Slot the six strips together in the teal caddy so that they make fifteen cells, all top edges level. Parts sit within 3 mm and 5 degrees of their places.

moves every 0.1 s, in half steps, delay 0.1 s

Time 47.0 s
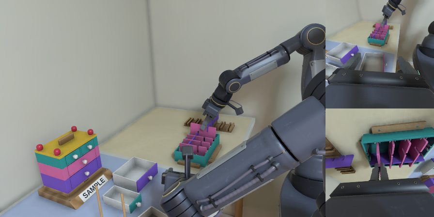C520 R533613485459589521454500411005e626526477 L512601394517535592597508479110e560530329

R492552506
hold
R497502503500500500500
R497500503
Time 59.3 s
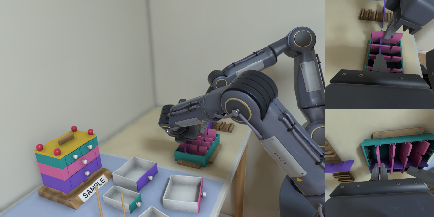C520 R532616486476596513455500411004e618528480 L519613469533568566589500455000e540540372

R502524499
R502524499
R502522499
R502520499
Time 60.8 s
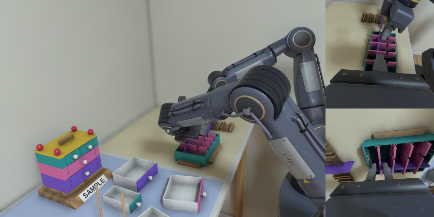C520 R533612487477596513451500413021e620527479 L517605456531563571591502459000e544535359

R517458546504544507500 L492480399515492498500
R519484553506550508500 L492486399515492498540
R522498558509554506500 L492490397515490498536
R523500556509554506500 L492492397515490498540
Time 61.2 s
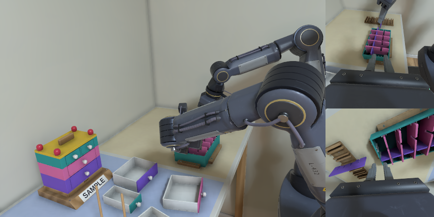C520 R537607498478594525424500435021e623526478 L515602435526554580594505466037e551531342

R523500554509554506500 L492494399513492497530
R525500556509554504500 L490498398515492498537
R525498556510552503500 L491500400515492498500
R525500554510554503500 L491500400515492498530
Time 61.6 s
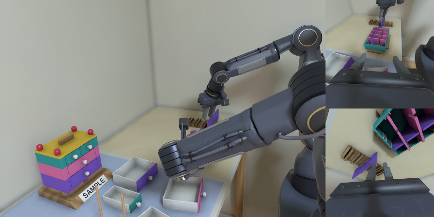C520 R542607511489591539404501473021e622526478 L513601411521543588596507473095e557530332

R527500555512554503500 L493500403513492497500
R527500555512554503500 L493502416513492497500
R527498553510554501500 L496502437509494498500
R527498553511554499500 L499502458504498499500
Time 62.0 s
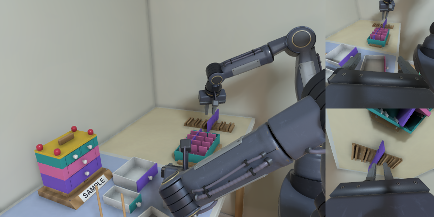C520 R547607522506588547401500512021e617527479 L511601395517536592597508479110e560530328

R526502550511552499500 L499500481502500499500
R527506548509550498500
R521514537507538498500
R514520524505524497500
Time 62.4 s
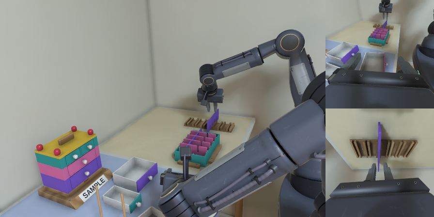C520 R551608531521585548409500541021e609530481 L511601394517535592598508479110e560530327

R508514510502512499500
hold
hold
hold
R502500501
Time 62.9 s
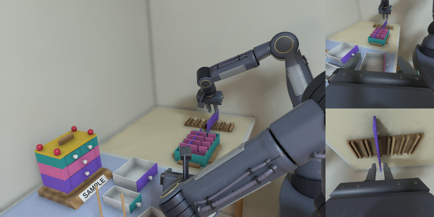C520 R552610532524585547411500545021e607531481 L511601394517535592598508479110e560530327

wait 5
L502500501
hold
hold
hold
R502512499
R502526499
R502534499
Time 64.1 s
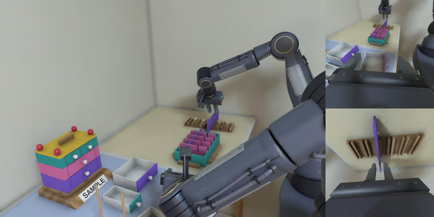C520 R552612532524585547411500545021e606531481 L511602394517535592598508479110e560530327

R502530501499500502479
R502516501
hold
hold
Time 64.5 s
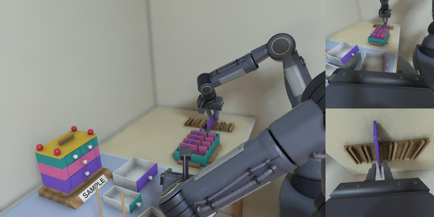C520 R553617532524585547411500545018e605532482 L511602394517535592598508479110e560530327

hold
hold
R502494499
R502470499
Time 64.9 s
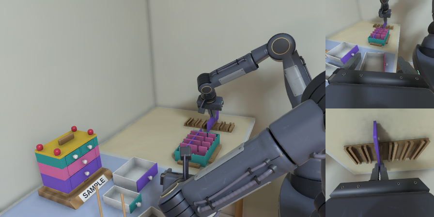C520 R553617532524585547411500545004e605532482 L511602394517535592598508479110e560530327

R499444496
R493424478e520488493
R486422453
R473440421
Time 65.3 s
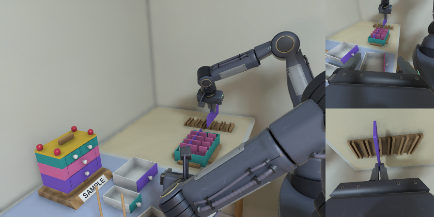C520 R551603528523585547411500545004e609529480 L511601394517535592597508479110e560530327

R464466395
R459488382
R458498375
R458504375
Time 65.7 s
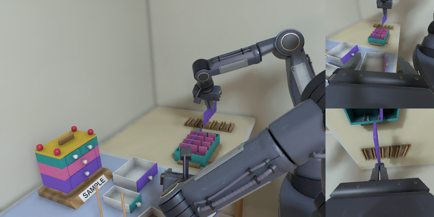C520 R543599505524585547411500545004e604528475 L511602394517535592598507479110e560530327

R456502375500500500500
R457504379
R463504391
R472510416
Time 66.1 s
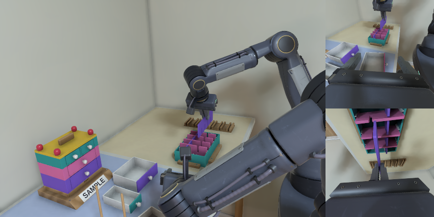C520 R533600479524585548411500545004e594530466 L511602394517535592598508479110e560530327

R482512443e469512484 L504498501
R493510471
hold
R502500501
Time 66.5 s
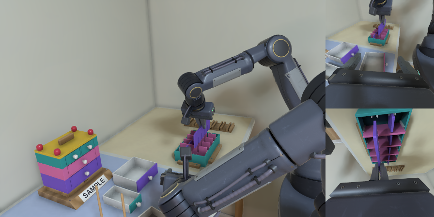C520 R531602471524585547411500545004e590531464 L511602394517535592598507479110e560530327

hold
hold
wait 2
R503508503
R505518503
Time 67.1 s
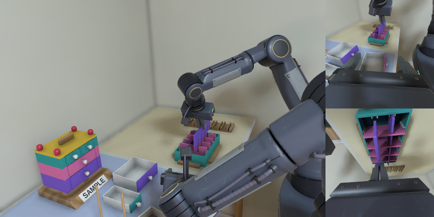C520 R531602472524585547411500545004e590531464 L511602394517535592598508479110e560530327

R505524503
R502522501
hold
R502506501
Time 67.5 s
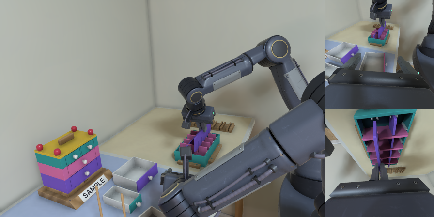C520 R531606472524585547411500546004e589532464 L511602394517535592598508479110e560530327

hold
hold
hold
R502508501
R500516500
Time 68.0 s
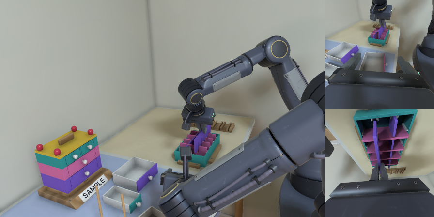C520 R531607472524585547411500546004e589532464 L511602394517535592598508479110e560530327

R500520500
R502522501
R502524501
R502526501
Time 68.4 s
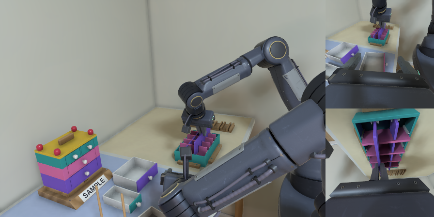C520 R531611472524585547411500545004e587533464 L511602394517535592598508479110e560530327

R502528501
R502528501
R502526501
R502522501
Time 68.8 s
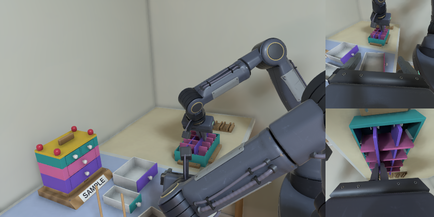C520 R531616472524585547411500545004e585534464 L511602394517535592598508479110e560530327

R502514501
hold
R502506501
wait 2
R502506501500500500517
hold
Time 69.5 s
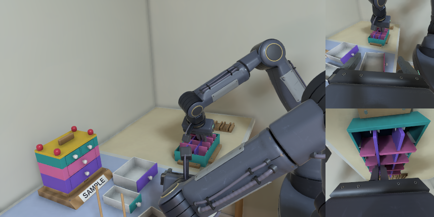C520 R531618472524585547411500545004e585534464 L511602394517535592598508479110e560530327

hold
hold
hold
hold
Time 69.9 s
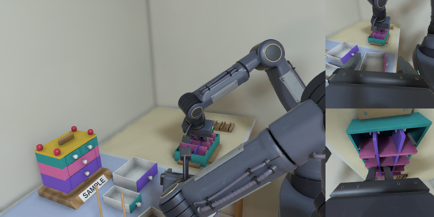C520 R531619472524585547411500545021e585534464 L511602394517535592598507479110e560530327

R502484501
R502462501
R507436498
R519416492
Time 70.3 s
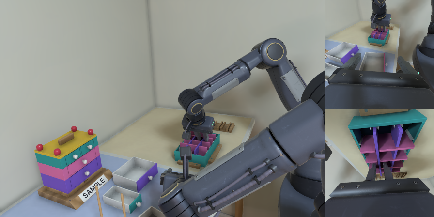C520 R532609471524585547411500545021e587533464 L511602394517535592598507479110e560530327

R536412483
R557420474
R561438471
R550454476
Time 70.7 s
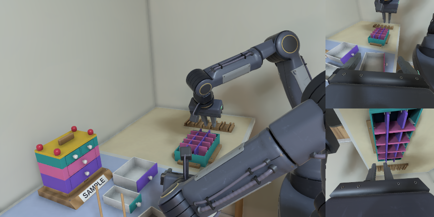C520 R541595467523585547411499545021e599527464 L511601394517535592597508479110e560530327

R530474487
R514490495
hold
hold
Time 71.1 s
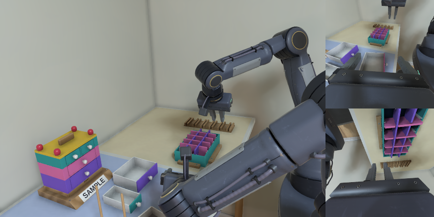C520 R544592465524585547411500545021e603526464 L511602394517535592598507479110e560530327

hold
hold
hold
hold
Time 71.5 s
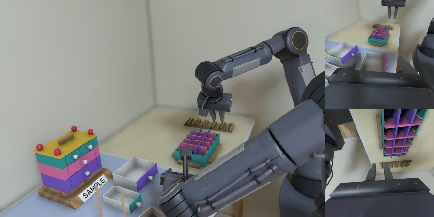C520 R544592465524585547411500545021e602526464 L511602394517535592598508479110e560530327

hold
hold
hold
hold
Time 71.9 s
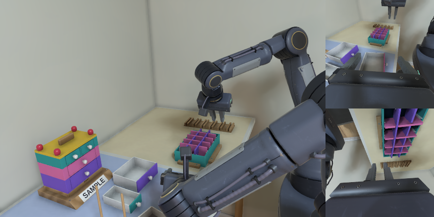C520 R544592465524585547411500545021e602526464 L511602394517535592598508479110e560530327

done
